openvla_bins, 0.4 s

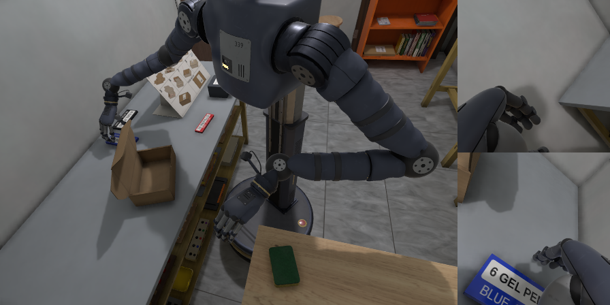R -539 -98 1212, 12 67 73, -33 72 -61, 96, tips 15 -9 124, 21 101 126, 4 103 125, -13 104 122, -27 102 103. L -7 208 678, -28 84 45, 73 -12 67, 31, tips 15 -24 125, 21 -70 125, 5 -71 125, -13 -71 121, -28 -72 109. Base. Camera 1583, -12 -67 -73

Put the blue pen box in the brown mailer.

130 136 136 128 128 128 226 128 134 129 128 125 129 128 124 128 128 124 128 128 127 129 128 128 128 128 128 128 83 128 128 128 128 128 128 128 128 128 128 128 128 128 128 128 128 128 128
